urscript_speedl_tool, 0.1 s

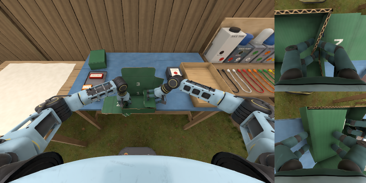R 102 571 337, -48 88 1, -88 -48 1, 57, tips 19 -36 119, 19 37 119, -19 37 119, -19 -37 119. L -95 618 335, 0 100 0, -100 0 2, 0, tips 18 -6 122, 19 -20 129, -19 -6 126, -19 8 126. Base. Head 0 54. Camera 1443, 0 81 58, 100 0 0

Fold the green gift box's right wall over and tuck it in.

speedl(in_tool([-0.002, 0.004, 0.002, 0.00, 0.00, 0.00]), a=5) # right
rq_move(122) # right
set_thumb([0.000, 0.000, 0.000]) # right
set_index([0.000, 0.000, 0.000]) # right
set_middle([0.000, 0.000, 0.000]) # right
set_ring([0.000, 0.000, 0.000]) # right
speedl(in_tool([0.002, -0.001, -0.005, 0.00, 0.00, 0.00]), a=5) # left
rq_move(255) # left
set_thumb([0.000, 0.000, 0.000]) # left
set_index([0.000, 0.000, 0.000]) # left
set_middle([0.000, 0.000, 0.000]) # left
set_ring([0.000, 0.000, 0.000]) # left
set_base([0.000, 0.000, 0.00])
set_head([0.00, 0.00])
